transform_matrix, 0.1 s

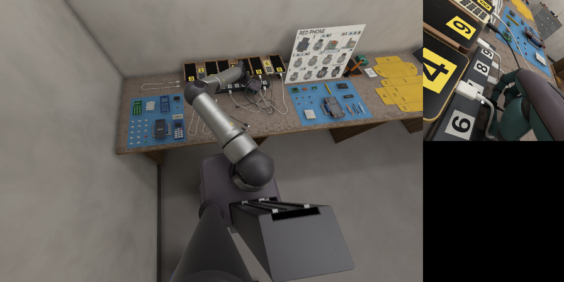R 611 -209 19, 3 -9 -100, -10 -99 8, 4, tips 17 33 107, 21 58 110, 6 45 63, -10 43 56, -22 42 51. Base. Camera -1 147 792, 36 -5 -93, -13 -99 0
matrix: 0.995 -0.098 0.027 0.611 -0.095 -0.992 -0.087 -0.209 0.035 0.084 -0.996 0.019; gripper: 0.004; thumb: 0.017 0.033 0.107; index: 0.021 0.058 0.110; middle: 0.006 0.045 0.063; ring: -0.010 0.043 0.056; little: -0.022 0.042 0.051
base: 0.000 0.000 0.000

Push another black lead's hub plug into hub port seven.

matrix: 0.995 -0.098 0.030 0.614 -0.095 -0.991 -0.092 -0.209 0.039 0.089 -0.995 0.019; gripper: 0.000; thumb: 0.019 0.044 0.100; index: 0.021 0.044 0.100; little: -0.021 0.042 0.050
